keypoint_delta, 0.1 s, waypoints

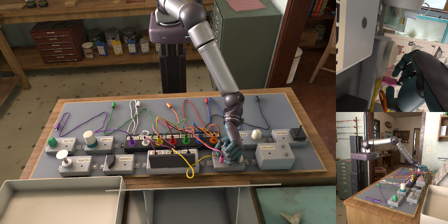R 139 753 541, -69 53 -49, 56 -4 -83, 10, tips 18 29 106, 18 65 108, 6 44 74, -10 40 66, -22 40 59. Base. Camera 1708, -4 68 73, 100 6 0

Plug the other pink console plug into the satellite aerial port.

R499500499499501506504501498t500500500i500500500m500500500r500500500l500500500 B500499500
